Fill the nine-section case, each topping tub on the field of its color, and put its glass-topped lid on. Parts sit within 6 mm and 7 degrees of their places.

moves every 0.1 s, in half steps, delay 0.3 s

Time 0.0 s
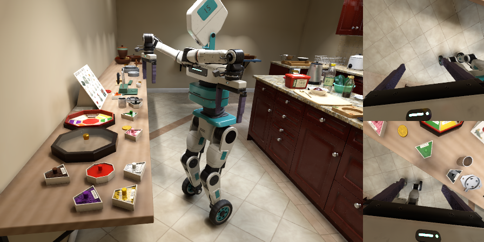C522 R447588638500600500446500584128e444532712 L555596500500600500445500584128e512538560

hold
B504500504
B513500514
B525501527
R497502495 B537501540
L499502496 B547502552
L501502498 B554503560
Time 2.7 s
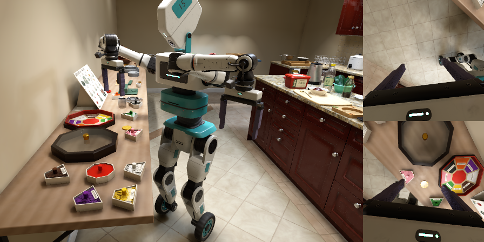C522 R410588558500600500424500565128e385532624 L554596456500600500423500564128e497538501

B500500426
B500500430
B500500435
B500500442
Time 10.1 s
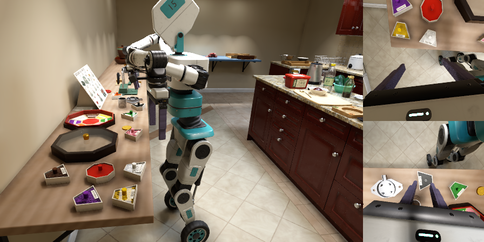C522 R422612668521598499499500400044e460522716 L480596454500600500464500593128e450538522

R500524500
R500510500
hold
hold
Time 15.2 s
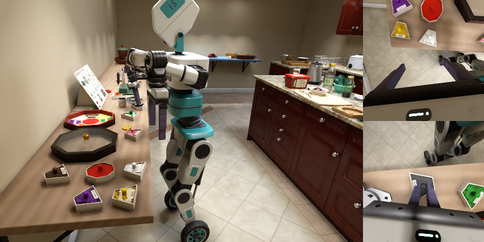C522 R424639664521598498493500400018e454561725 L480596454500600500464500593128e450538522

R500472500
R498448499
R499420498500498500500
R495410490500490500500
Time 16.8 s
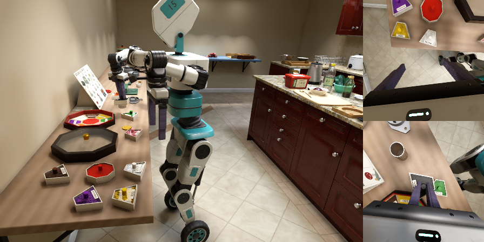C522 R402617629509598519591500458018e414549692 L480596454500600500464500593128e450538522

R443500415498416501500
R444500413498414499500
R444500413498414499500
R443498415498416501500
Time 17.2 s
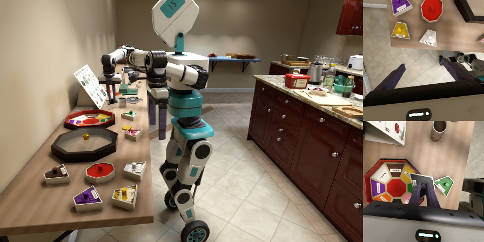C522 R390617610496598521598499522018e405547672 L480596454500600500464500593128e450538522

R442498414498416501500
R443502417499418502500
R449512423499424502500
R456518435498436501500
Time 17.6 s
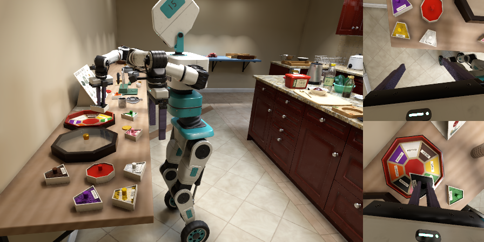C522 R378617591485598514564499577018e403548657 L480596454500600500464500593128e450538522

R469524456498454501500
R481522474498472501500
R491516489499488502500
R495506496499496502500
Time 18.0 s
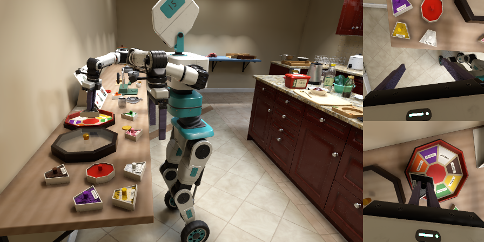C522 R368620575480598504516499599018e402551645 L480596454500600500464500593128e450538522

hold
hold
hold
hold
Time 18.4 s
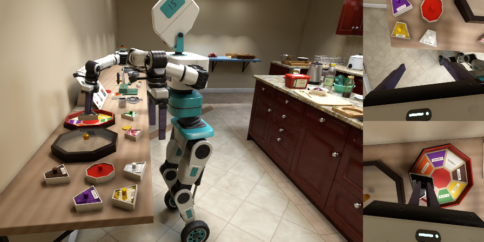C522 R366623572479598502507500600018e402553643 L480596454500600500464500593128e450538522

hold
R500514500
R500528500501498498500
R500532500
R500530500
R501530498
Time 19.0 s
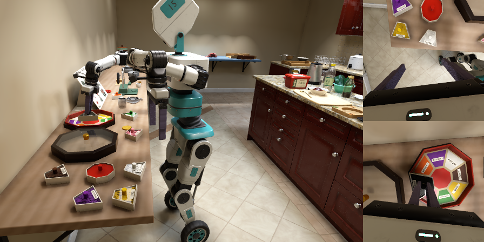C522 R366625572479598502507500600018e402554643 L480596454500600500464500593128e450538522

R501532496
R501530498
R500526500500500500527
R500518500
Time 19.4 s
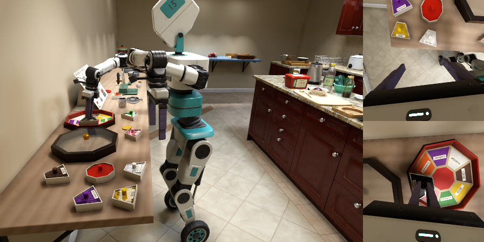C522 R366632572480598502506500600018e402557642 L480596454500600500464500593128e450538522

R500508500
hold
R500502500
hold
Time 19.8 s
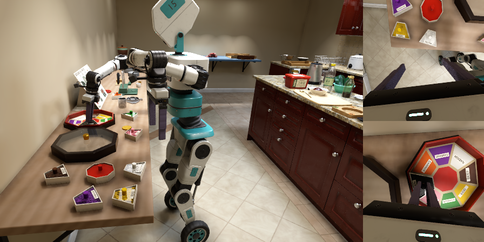C522 R366637572480598502506499600018e402560642 L480596454500600500464500593128e450538522

hold
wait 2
R500478500
R502456499500502500500e501468502
R512442495498508499500e502462501
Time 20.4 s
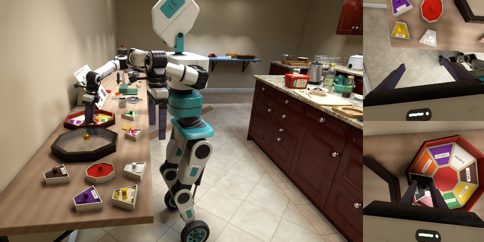C522 R366638572480598502506500600045e402560642 L480596454500600500464500593128e450538522

R528444491499518498500e502472492
R556464481499536496500
R584488470500552494500
R603500459498566491500
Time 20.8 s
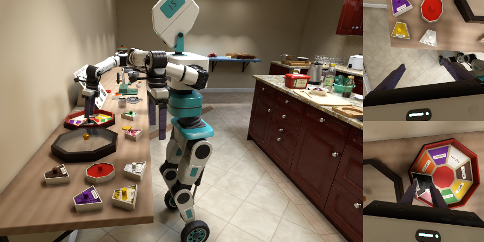C522 R368628571480598502511500599045e402555642 L480596454500600500464500593128e450538522

R613500456495574490500
R619502457494576492500
R619502457494576492500
R617502455492576493500
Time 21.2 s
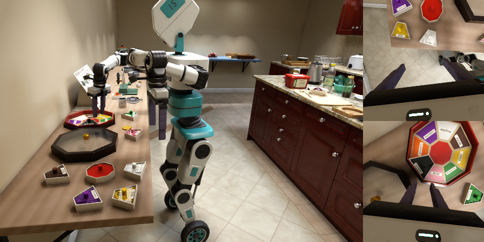C522 R387625564487599507551500586045e404553635 L480596454500600500464500593128e450538522

R615502454489576495500
R613506456489574495500
R603512461491568495500
R580516469492554498500
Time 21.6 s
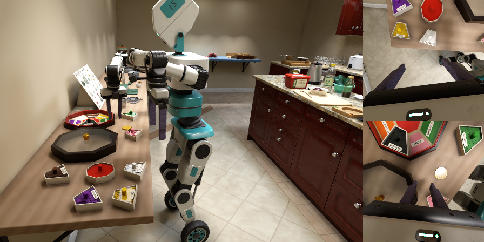C522 R413625554496600506590501544045e406554626 L480596454500600500464500593128e450538522

R554518478496538499500e511502478
R531512488498522499500e509496484
R512506495498508499500e504498493
R502502499498502499500e500500500
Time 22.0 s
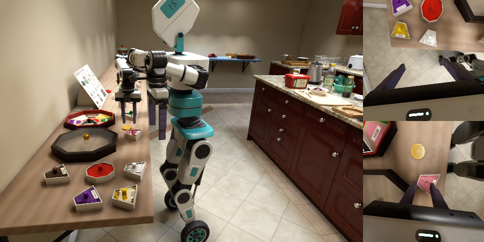C522 R434628547500600501600500500045e409555618 L480596454500600500464500593128e450538522

Re497504503
hold
hold
hold
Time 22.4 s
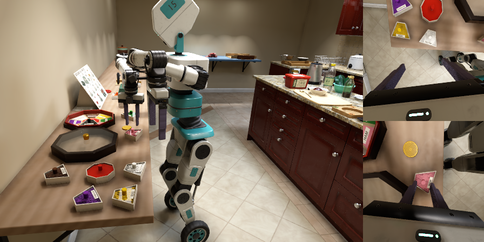C522 R436629545500600500600500493045e411555616 L480596454500600500464500593128e450538522

hold
R500514500
R501530498
R501540498
R500542500500500500468
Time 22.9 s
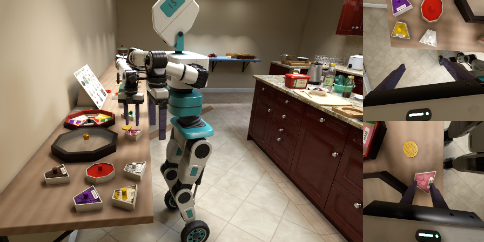C522 R436629546500600500600500493045e410555616 L480596454500600500464500593128e450537522

R500530500
R498516499
hold
hold
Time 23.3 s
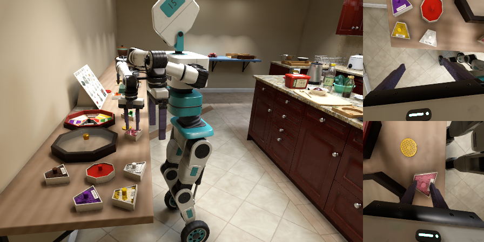C522 R436637545500600500600500493045e410560615 L480596454500600500464500593128e450537522

hold
R500502500500500500493
R500502500500500500504
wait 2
R500486500
R500468500
R500450500
R494438505
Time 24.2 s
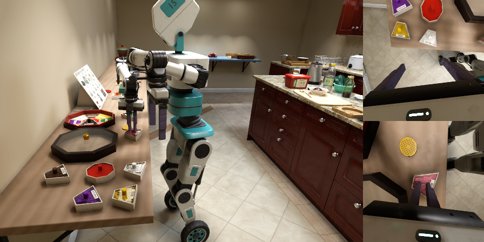C522 R436639545500600500600500493018e411561615 L480596454500600500464500593128e450537522

R477434516500504500500
R456436529500508500500
R437438544500510500500
R422440554500512500500
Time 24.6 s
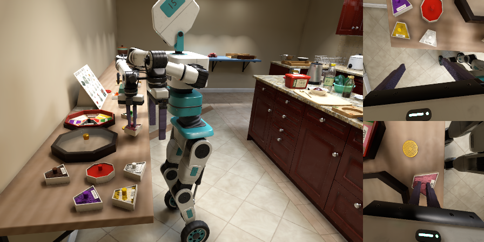C522 R436629546500600500600500493018e410555616 L480596454500600500464500593128e450537522

R414440560502514501500
R411446564502514499500
R411470562500514500500
R409500561500516500500
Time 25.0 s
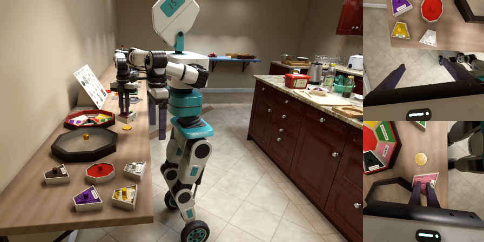C522 R422615555500600499599500485018e406549628 L480596454500600500464500593128e450537522

R409528563502516501500
R411544562502514501500
R419550556502512501500
R430548548499512502500
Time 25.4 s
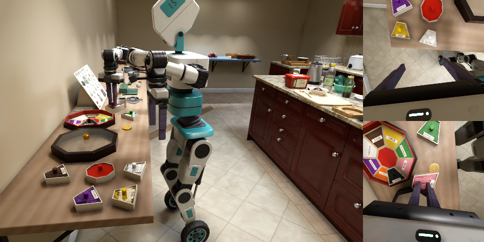C522 R403609568501600499597499474018e403547644 L480596454500600500464500593128e450537522

R448540535499508502500
R469530522500506500500
R485516510
R495506503
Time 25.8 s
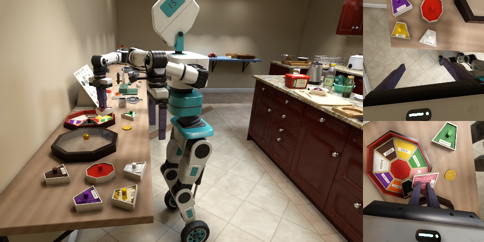C522 R384619581501600500593499464018e402553654 L480596454500600500464500593128e450537522

R500502500
R500500500
hold
hold
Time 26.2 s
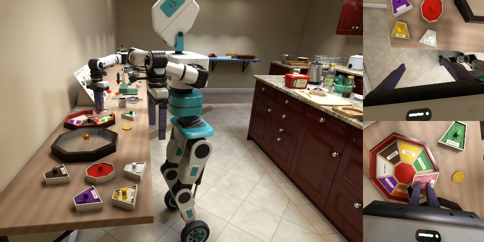C522 R380623584501600500592499462018e402555656 L480596454500600500464500593128e450537522

hold
R500514500
R500528500
R500532500
R500528500
R501532496
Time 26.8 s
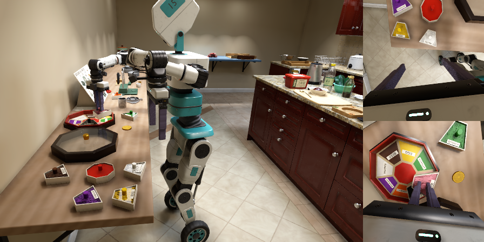C522 R380625584501600500592500462018e402556656 L480596454500600500464500593128e450537522

R502534494
R504530495
R503524497500500500526
R501516498
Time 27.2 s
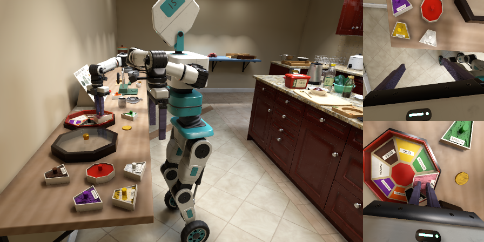C522 R380632584501600500592499462018e401559655 L480596454500600500464500593128e450537522

R500508500
R500504500
hold
hold
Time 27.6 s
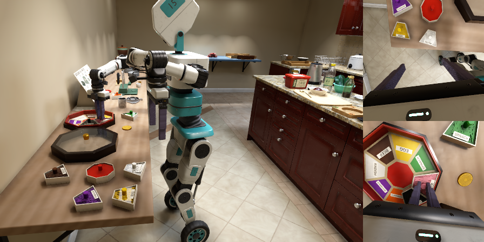C522 R380638583501600500592499462019e401562654 L480596454500600500464500593128e450537522

hold
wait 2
R500478500
R501456502
R510444509
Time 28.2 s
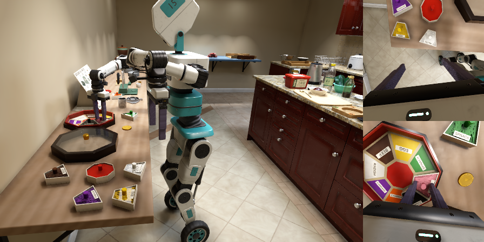C522 R380638583501600500592499462044e401562654 L480596454500600500464500593128e450537522

R524444519
R550464544e506476552
R573486565500502500500e512482574
R589498582
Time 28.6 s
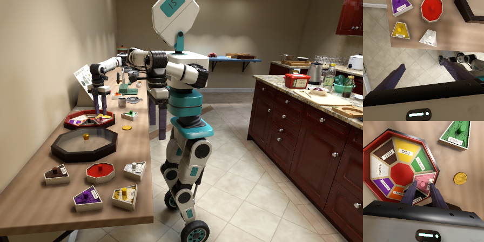C522 R382629584500600500592500462044e401558656 L480596454500600500464500593128e450537522

R599502589500502500500
R600506587501502498500
R593512581501502498500
R573518565
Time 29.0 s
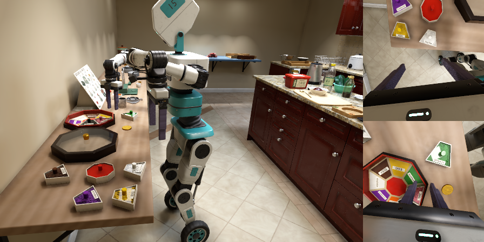C522 R398625599499600500592500461044e404555672 L480596454500600500464499593128e450537522

R552518544
R528512525503502497500
R514506510
R505504504
